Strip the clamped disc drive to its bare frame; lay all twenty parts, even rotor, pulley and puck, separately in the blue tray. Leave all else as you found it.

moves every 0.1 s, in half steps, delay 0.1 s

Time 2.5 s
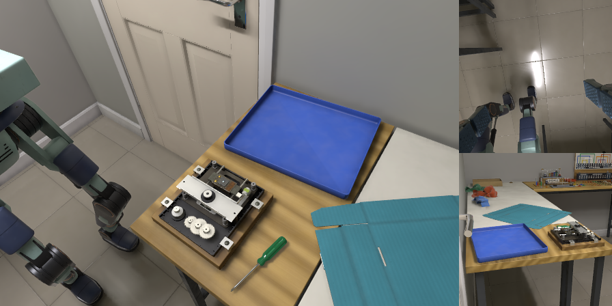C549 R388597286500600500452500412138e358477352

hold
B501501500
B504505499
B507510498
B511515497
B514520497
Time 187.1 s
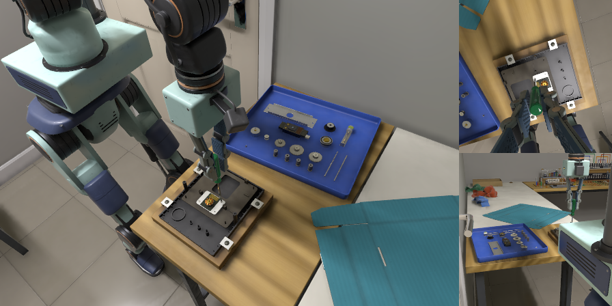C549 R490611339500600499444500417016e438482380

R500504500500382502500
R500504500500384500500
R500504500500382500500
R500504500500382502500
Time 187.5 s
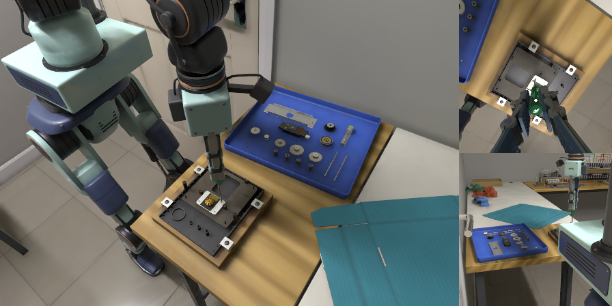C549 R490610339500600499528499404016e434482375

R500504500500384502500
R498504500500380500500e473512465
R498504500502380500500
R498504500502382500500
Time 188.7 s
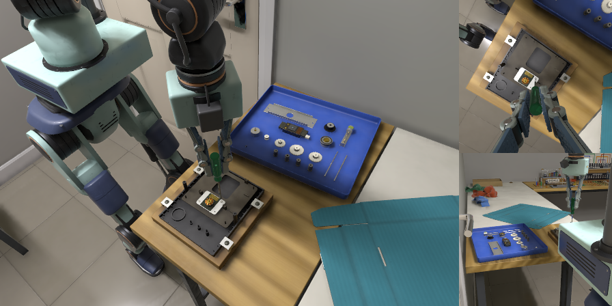C549 R490609339500600501598500522016e424486364

R500500498500600500500
R502500500498618500500
R500498500498620500500
R500498500500620500500
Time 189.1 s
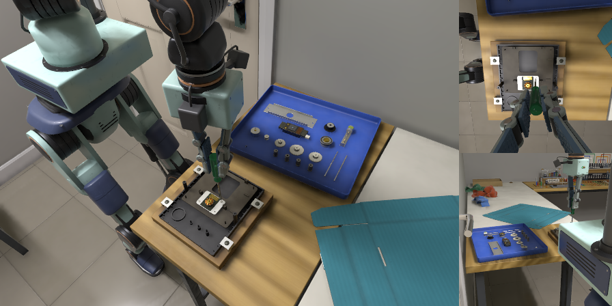C549 R490609339500600500588500453016e428484369

R500500500500616498500
R500500500500616500500
R498500500500620500500
R500500500500620500500
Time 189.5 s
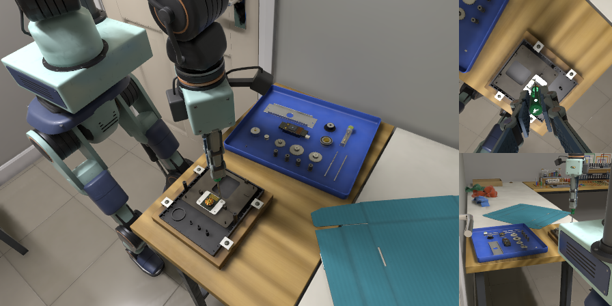C549 R490609339500600500519500402016e433482374

R500500500500618500500
R500500500500620500500
R500500500500620498500
R500500500500618498500
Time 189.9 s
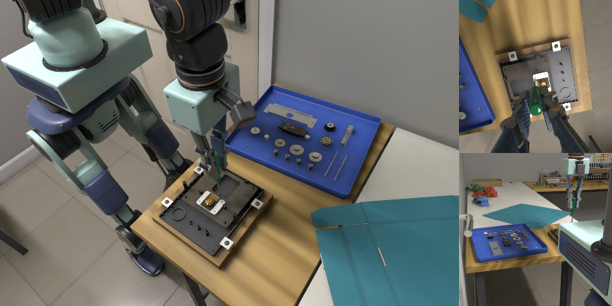C549 R490609339500600500435500424016e437481379

R498500500500618500500
R499500502500620500500
R500500502500618500500
R500500500500620500500e513502513
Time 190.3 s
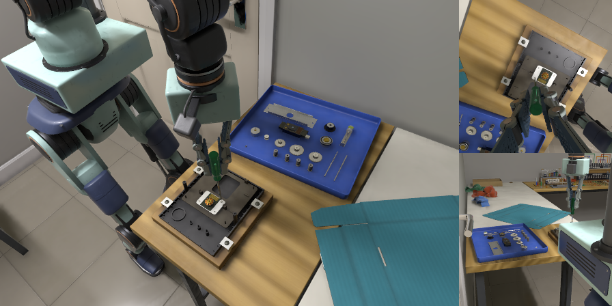C549 R490609339500600500400500502016e441481384

R500502500500620500500
R500502500500618498500
R500502502500620498500
R500500500500620500500
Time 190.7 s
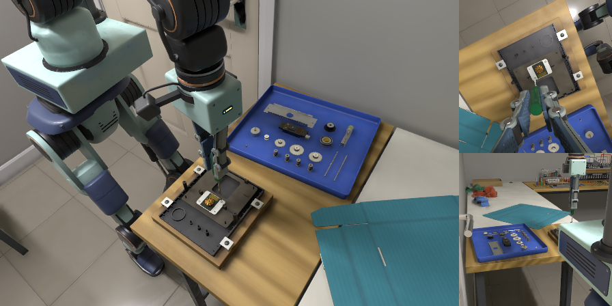C549 R490609339500600500439500580016e445481388

R500500500500612500500
R502500500500568500500
R500500500500524500500
hold
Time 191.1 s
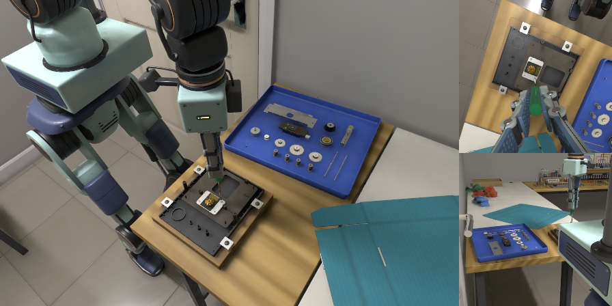C549 R490609339500600500500500600016e448482392

hold
R500502500500512500500
R500506498500522500500
R500506500500516500500
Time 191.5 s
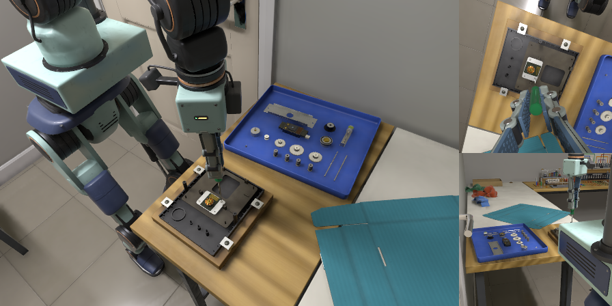C549 R490610339500600500507500600016e449482392

R500506500
hold
hold
hold
R502502501
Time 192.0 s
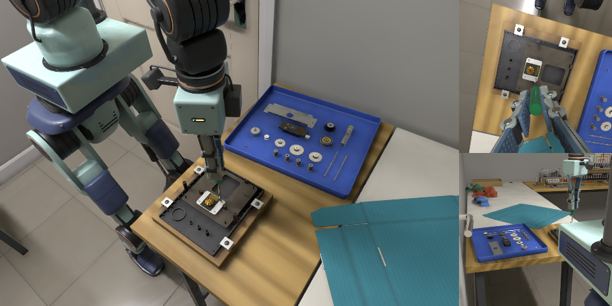C549 R490610339500600500511500599016e449483392

hold
hold
R502502501
hold
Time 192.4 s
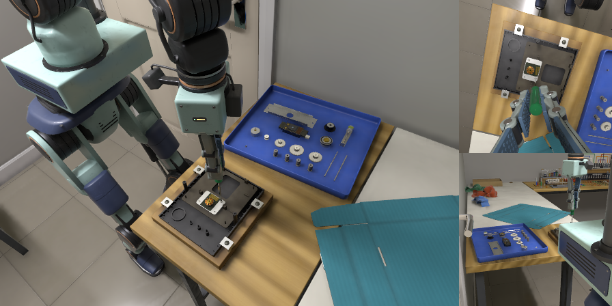C549 R490610339499600500511500599016e450483392

R502504500
R500504500
hold
hold
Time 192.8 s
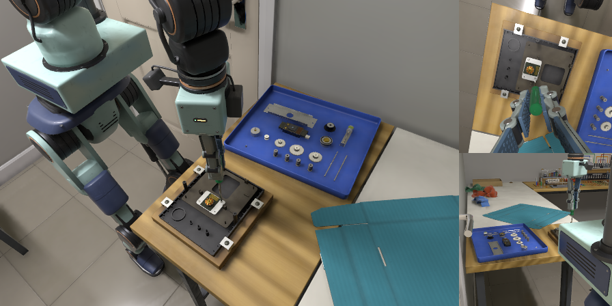C549 R490611339500600500511500599016e450483392

R500504500500482500500
R500506500500460500500
R500506500500426500500
R500506500500398500500
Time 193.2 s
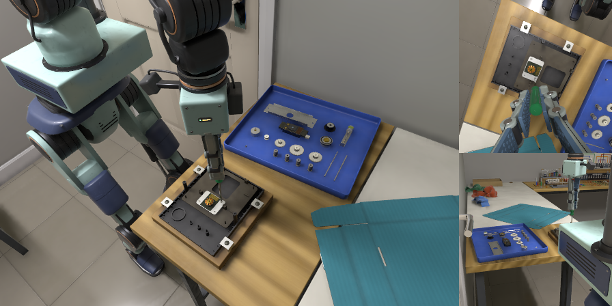C549 R490611339500600500490500600016e449483391

R498506500500384500500
R498506499500382500500
R498506499500380500500
R500506498500380502500
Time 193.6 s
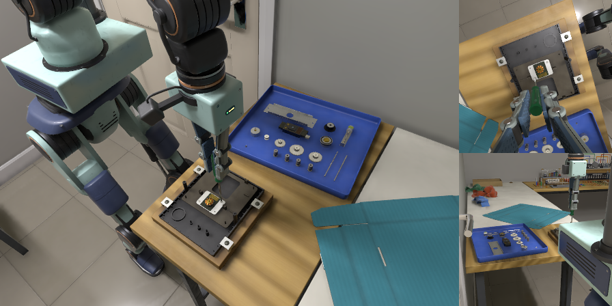C549 R490611339500600500419500558016e445482387

R500506498500380502500
R500506498500380500500
R500506500500380500500
R500506500500378500500
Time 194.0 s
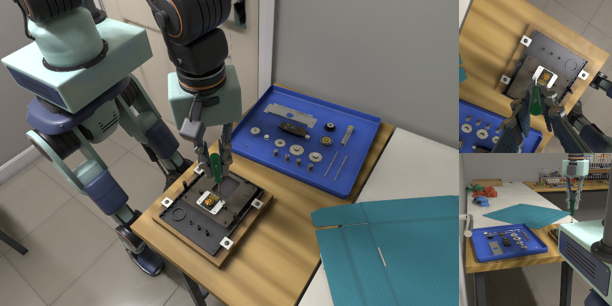C549 R490610339500600500403500475016e441482383

R500506500500378500500e476502471
R500506500500382500500
R500506500500380500500
R500506500500380500500
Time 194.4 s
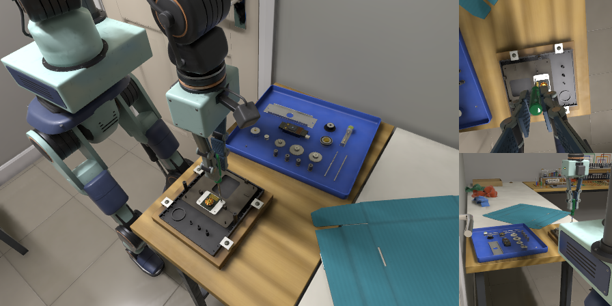C549 R490610339500600500459500409016e437482378

R500506500500378500500
R498506500500378502500
R500506500500378502500
R500506500500378500500
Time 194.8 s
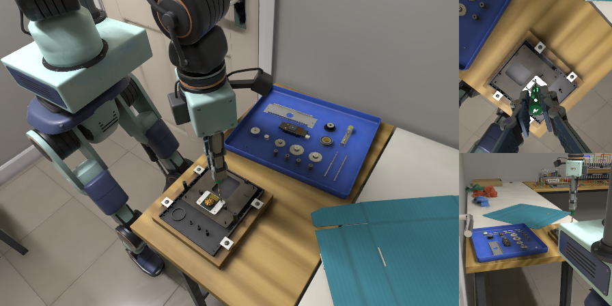C549 R490610339500600500546500411016e433483373

R500506500500380500500
R500506498500380500500
R500506498500380500500e473516463
R500504500500388500500
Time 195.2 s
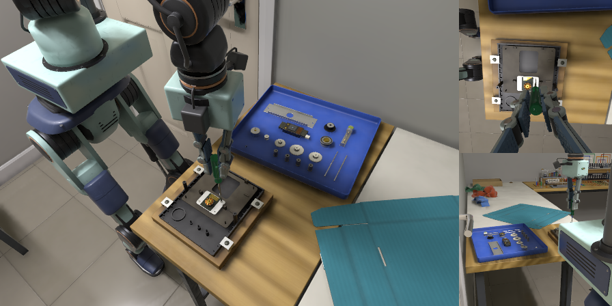C549 R490610339500600500598500479016e428485367

R500498500500430500500
R500490500500480500500
R500490500501544498500
R498496499500594498500
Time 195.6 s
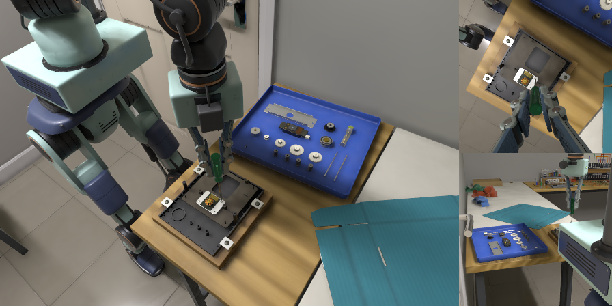C549 R490609339500600500599500515016e424486363

R500500498500616500500
R500498500500620500500
R500498500500618500500
R500500500500618500500
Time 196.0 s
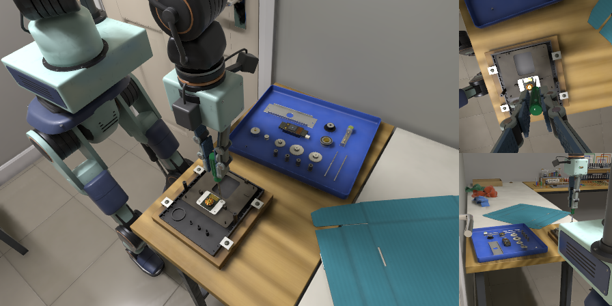C549 R490609339500600500576500435016e428484369

R500500500500618500500
R500500500500620500500
R500500500500620500500
R500500500500620500500
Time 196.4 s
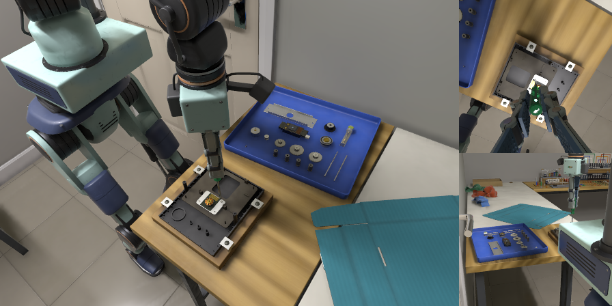C549 R490609339500600500497500400016e433482375

R500500500500618498500
R500500500500620498500
R498500500500622500500e512500516
R500500500500618500500
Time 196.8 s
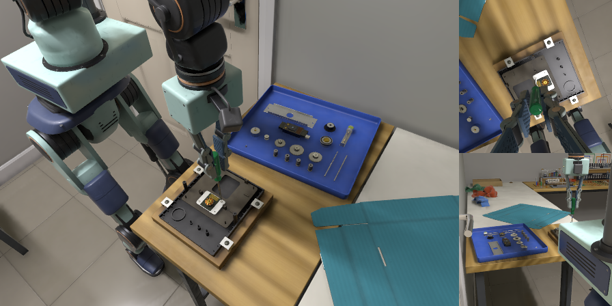C549 R490609339500600500420500440016e438481380

R500500500500620500500
R500500502500620498500
R500502500500618498500
R500502500500618500500
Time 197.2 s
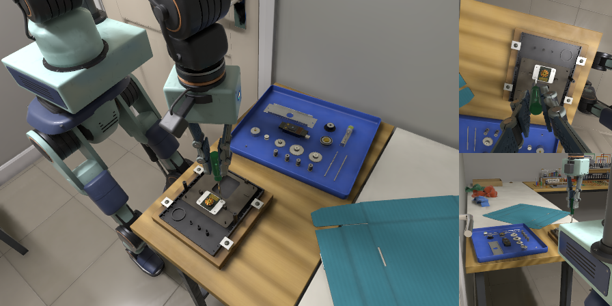C549 R490609339500600500403500525016e441481384

R500502500502618500500
R500502500500620500500
R500500500500620500500
R500500502500610498500
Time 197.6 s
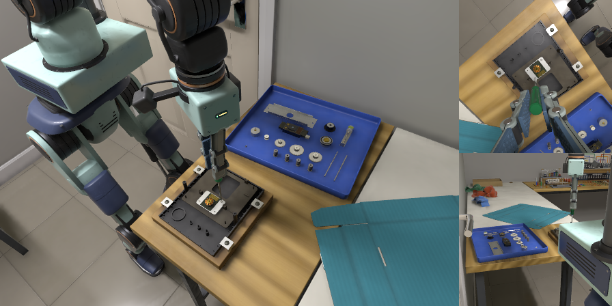C549 R490610339500600500459500591016e445482388

R500500500500570500500
R500500500500526500500
hold
hold
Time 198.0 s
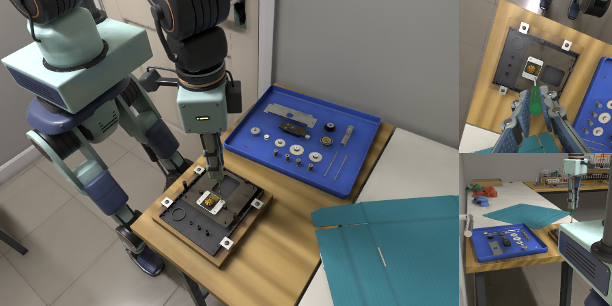C549 R490609339500600500501500600016e448482391

R498502500500510500500
R498504499500522500500
R500506500500518500500
R500506500
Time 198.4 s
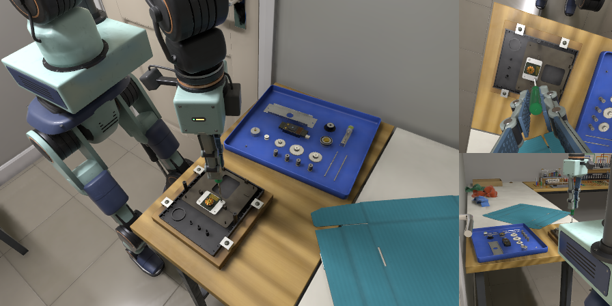C549 R490610339500600500511500599016e448482391

hold
hold
R500504500
hold
hold
R500502500
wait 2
R498502500
hold
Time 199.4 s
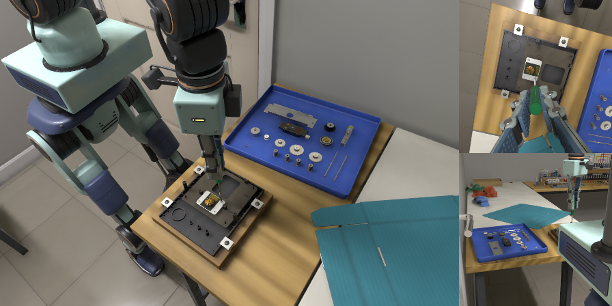C549 R490610339500600500512500599016e449483391

R500504500
hold
hold
R500502500
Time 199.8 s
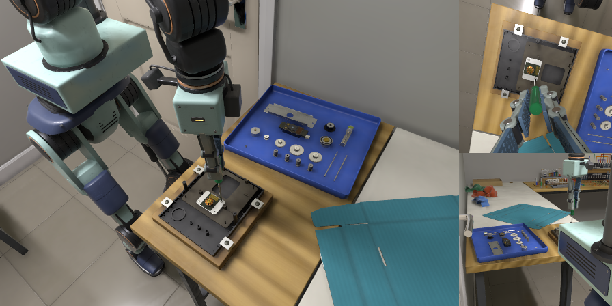C549 R490610339500600500512500599016e449483391

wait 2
R498502500
hold
R500504500
hold
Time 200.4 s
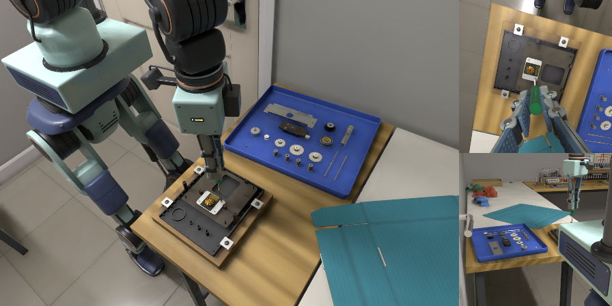C549 R490610339501600500512500599016e448482391

hold
R500500500
R500496500
hold
R500496500
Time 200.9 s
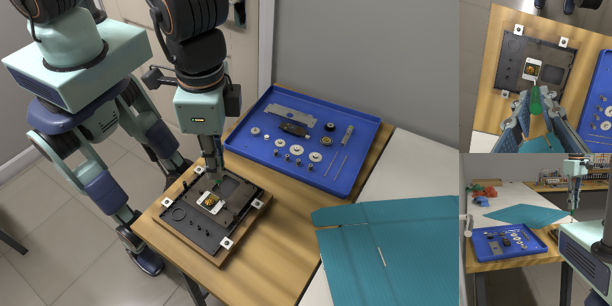C549 R490610339500600500512500599016e448482391

hold
hold
hold
R500502500
R500504500
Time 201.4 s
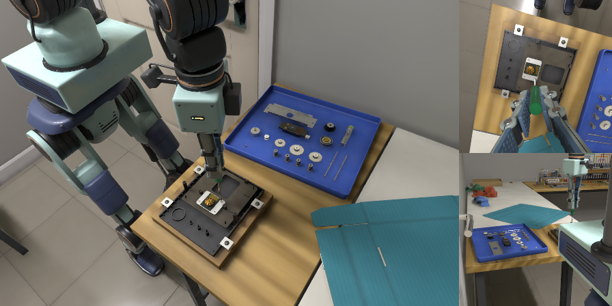C549 R490609339500600500512500599016e448482392

R500506500
R500506500
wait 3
R500502500
R500500500
hold
hold
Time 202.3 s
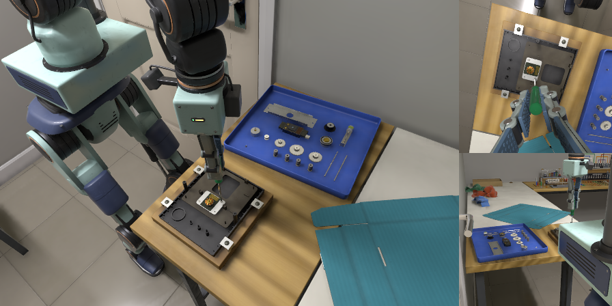C549 R490610339500600500512500599016e449482391

R500502500
R500504500
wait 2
R500502500
R500500500
hold
R498500500
R500502500
R500504500
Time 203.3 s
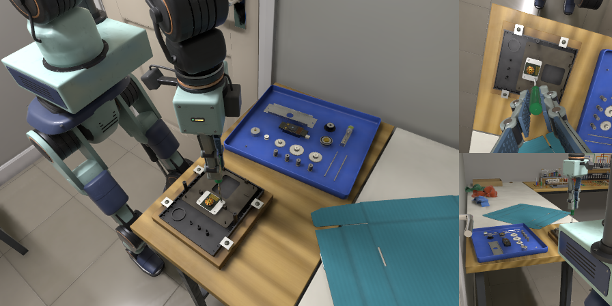C549 R490610339500600500512500599016e449482391

hold
hold
R500504500500482500500
R500506500500460500500
R500506500500426500500
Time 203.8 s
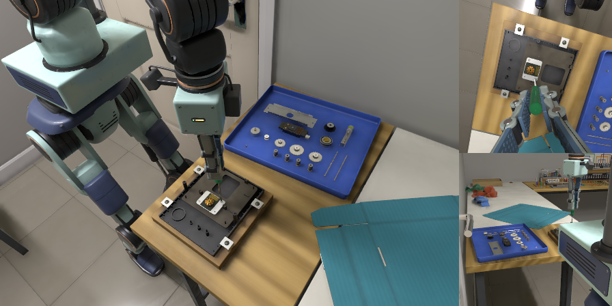C549 R490610339500600500507500600016e448482391

R500506500500398502500
R500506500500384502500
R500506500500382500500
R500506502500382500500e477498473
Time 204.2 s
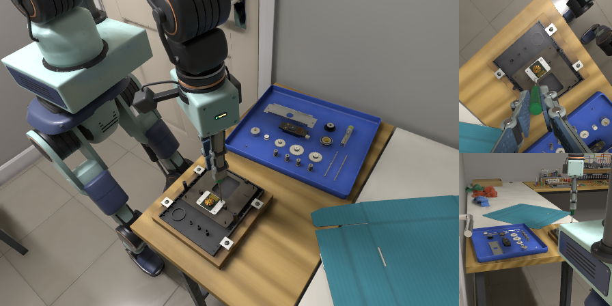C549 R490610339500600500442500581016e446482388

R500506502500380500500
R500504500500378500500
R500504500500378502500
R500504500500380502500
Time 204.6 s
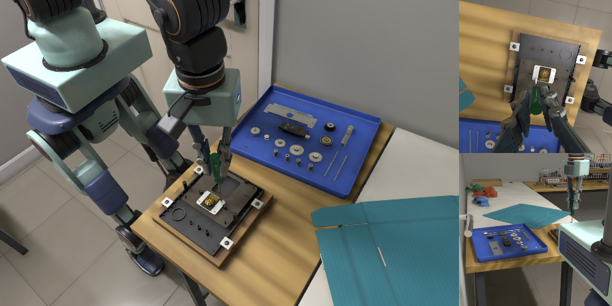C549 R490610339500600499400500507016e441481383

R500504500500378502500
R500504500502382500500
R500504500500380500500
R500504500500380502500
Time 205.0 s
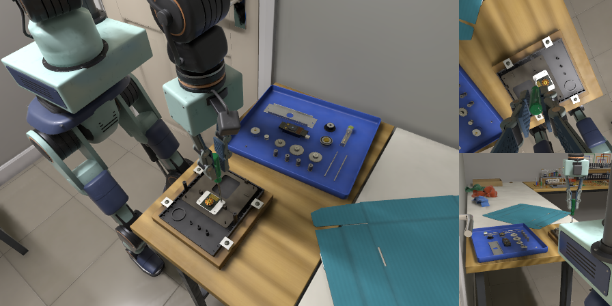C549 R490610339500600500432500427016e437482378

R500504500500380502500
R498504500500382500500
R498504500500380500500e474508469
R500504500500382502500
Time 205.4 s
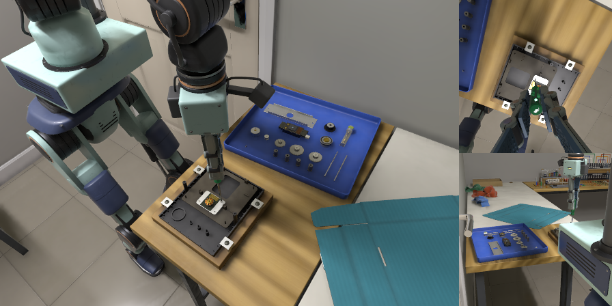C549 R490610339500600500514500401016e433483374

R500504500500380502500
R500504500500378500500
R500504500502378500500
R500504500502378501500
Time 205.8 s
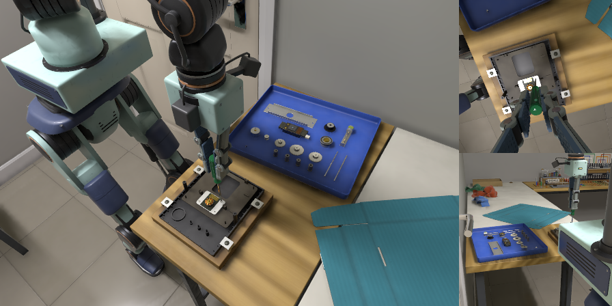C549 R490610339500600499585500448016e428484368

R500504500500388500500
R499496502500430500500
R498490500500482500500
R500492500500544500500
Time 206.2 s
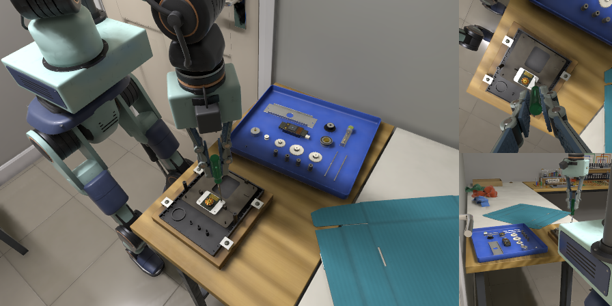C549 R490610339500600500598500519016e423487363

R500496500500594500500
R502500500500616500500
R502500500500616500500
R500500500500618500500
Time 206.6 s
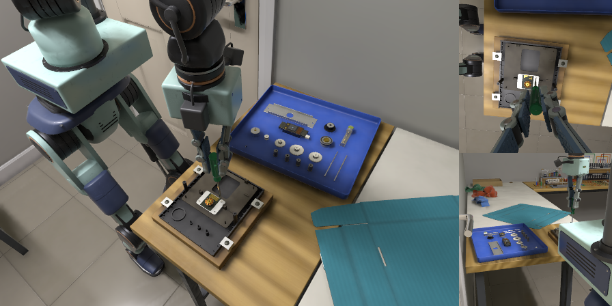C549 R490609339500600500593500463016e427484368

R500498500500618498500
R500498500500618498500
R500500500500618500500e517496519
R500500500500620500500
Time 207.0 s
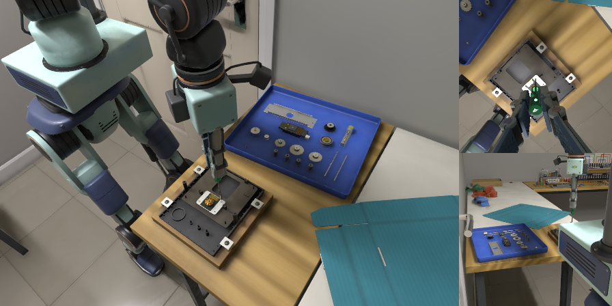C549 R490609339500600500530500405016e431482374

R500500500500618500500
R500500502502620500500
R500500500500618500500
R500500498500620500500
